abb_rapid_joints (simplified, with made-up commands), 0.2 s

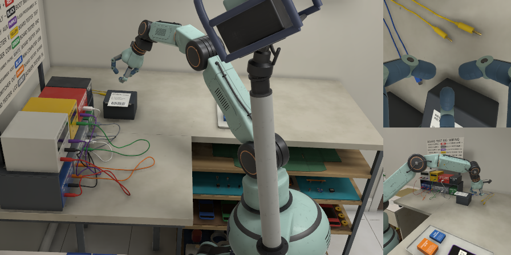R joints 37 34 58 31 55 134, 625 -348 956, 53 1 -85, -85 3 -53, 29, tips 0 -23 133, 20 12 132, -19 11 133. Torso joints 114. Base. Camera -117 1117 1683, 24 -83 -51, -95 -31 6
MoveAbsJ [36.8,33.7,58.3,31.4,54.8,133.8], v10, fine, tool0;
g_MoveTo 29.1;
Set_thumb [0.0,-22.5,132.8];
Set_index [19.6,11.6,132.2];
Set_middle [-19.3,11.3,132.5];
Set_torso [114.4];
Set_base [0.0,0.0,0.0];

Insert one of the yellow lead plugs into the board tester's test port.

MoveAbsJ [37.2,41.8,46.8,29.7,56.1,136.5], v300, fine, tool0;
g_MoveTo 29.3;
Set_thumb [0.0,-22.4,132.7];
Set_index [19.1,11.8,132.0];
Set_middle [-19.1,11.1,132.4];
